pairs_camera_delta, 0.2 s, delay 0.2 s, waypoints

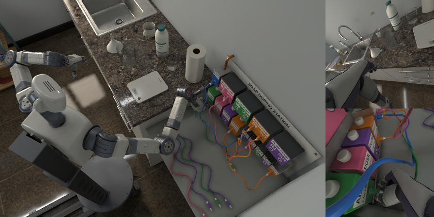R 276 -39 1540, 53 -21 82, 37 93 0, 3, tips 13 33 124, 16 58 126, 7 45 65, -10 42 58, -22 41 53. L -481 -224 1424, 4 50 87, -46 78 -42, 96, tips 15 12 123, 21 -106 124, 4 -106 125, -13 -107 122, -28 -104 102. Base. Camera 1375, -4 -50 -87

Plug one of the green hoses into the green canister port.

R: position x=-10 y=+3 z=+1 rotation rx=-2.5 ry=-7.3 rz=-3.8 grip=+9 thumb thumb_x=+3 thumb_y=-5 thumb_z=+0 index index_x=-1 index_y=+9 index_z=-2 middle middle_x=+0 middle_y=-1 middle_z=+8 ring ring_x=+0 ring_y=-2 ring_z=+8 little little_x=+1 little_y=-2 little_z=+8 | L: position x=+1 y=-1 z=+1 | base forward=+0 left=+0 turn_left=+0.0
